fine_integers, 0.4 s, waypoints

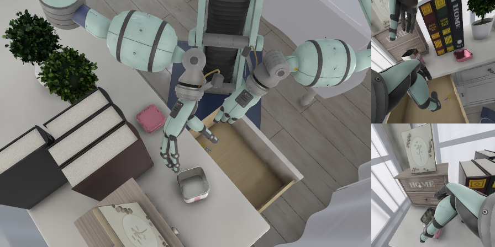R 631 -63 394, 52 47 -72, 67 -75 0, 96, tips 15 -12 123, 21 106 124, 4 106 125, -13 107 122. L 457 9 256, -7 -20 -98, -83 55 -5, 22, tips 16 -21 106, 17 -72 108, 6 -44 74, -10 -40 66. Camera 826 -50 1113, -35 -6 -94, -11 99 -2
63064,-6304,39436,-25089,-9544,-10182,9600,1496,-1206,12306,2110,10566,12424,396,10634,12532,-1254,10669,12162,45670,949,25622,14020,-26229,2205,2176,1615,-2117,10611,1661,-7203,10755,594,-4382,7445,-1005,-4011,6591

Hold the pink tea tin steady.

65407,-7902,36462,-25035,-9605,-10194,9600,1492,-1201,12307,2112,10563,12425,394,10632,12533,-1256,10667,12163,45196,-356,22518,12688,-27373,987,2185,1605,-2118,10560,1605,-7262,10768,594,-4380,7451,-1066,-3991,6580
